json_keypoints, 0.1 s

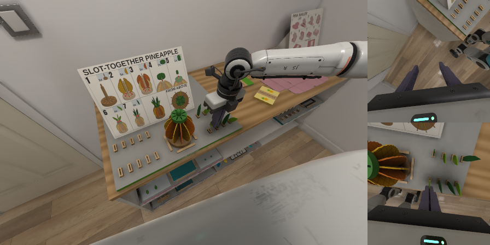R 415 -249 105, 4 1 -100, 17 -98 0, 2. L 407 472 332, 0 0 -100, -57 -82 0, 70. Base. Head -18 52. Camera 142 -23 531, 59 -19 -79, -31 -95 0
{"right": {"points": [409.7, -250.2, 224.5, 413.2, -238.5, 104.6, 417.0, -260.0, 104.6]}, "left": {"points": [406.6, 472.0, 452.3, 381.0, 435.3, 332.2, 432.1, 509.2, 332.4]}, "base": [0.0, 0.0, 0.000], "head": [-0.314, 0.906]}

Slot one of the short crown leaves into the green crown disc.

{"right": {"points": [409.9, -228.7, 280.5, 412.9, -218.2, 160.6, 416.4, -237.9, 160.6]}, "left": {"points": [406.5, 472.2, 452.5, 381.0, 435.5, 332.4, 432.1, 509.4, 332.5]}, "base": [-0.1, 0.0, 0.000]}
